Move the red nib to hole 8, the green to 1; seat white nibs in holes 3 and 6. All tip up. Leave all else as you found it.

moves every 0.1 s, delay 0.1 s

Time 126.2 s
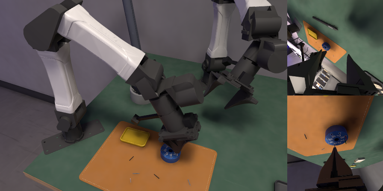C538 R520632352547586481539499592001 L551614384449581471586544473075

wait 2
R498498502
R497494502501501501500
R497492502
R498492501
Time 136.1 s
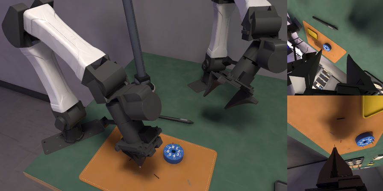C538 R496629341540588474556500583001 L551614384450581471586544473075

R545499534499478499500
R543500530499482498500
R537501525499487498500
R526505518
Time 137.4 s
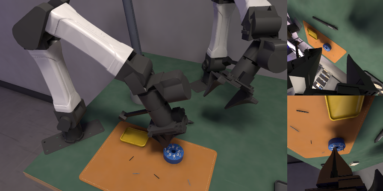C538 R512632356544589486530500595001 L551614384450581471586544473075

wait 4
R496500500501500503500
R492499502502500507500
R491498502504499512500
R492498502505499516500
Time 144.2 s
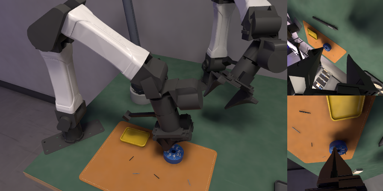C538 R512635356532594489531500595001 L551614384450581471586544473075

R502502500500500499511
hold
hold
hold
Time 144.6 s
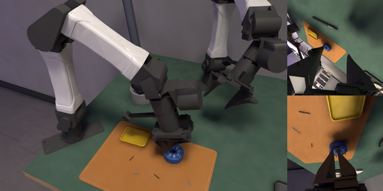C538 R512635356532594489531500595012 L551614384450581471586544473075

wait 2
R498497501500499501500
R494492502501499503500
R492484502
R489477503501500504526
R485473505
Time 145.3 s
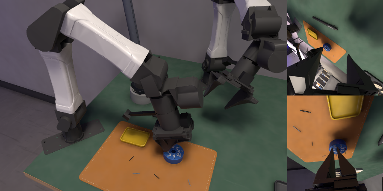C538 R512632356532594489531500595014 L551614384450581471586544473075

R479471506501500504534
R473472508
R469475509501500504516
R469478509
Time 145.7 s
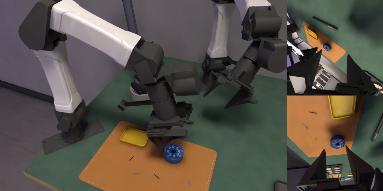C538 R509624357532594489531500595071 L551614384450581471586544473075

R472480507501500503500
R479484506501500502500
R486487505500500501500
R492491503500500500500
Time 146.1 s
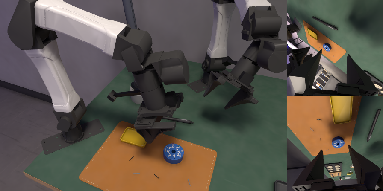C538 R502618358532594489531500595075 L551614384450581471586544473075

R495495502
hold
hold
hold
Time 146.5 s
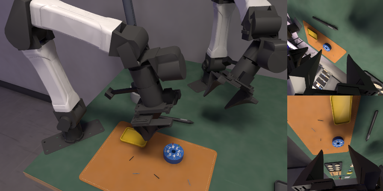C538 R501616359532594489531500595075 L551614384450581471586544473075

hold
hold
hold
hold
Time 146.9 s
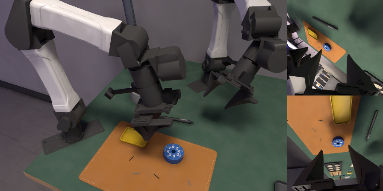C538 R501616359533594489531500595075 L551614384450581471586544473075

hold
hold
hold
hold
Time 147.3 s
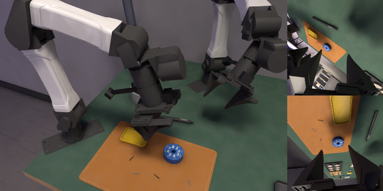C538 R501616359533594489531500595075 L551614384450581471586544473075

done
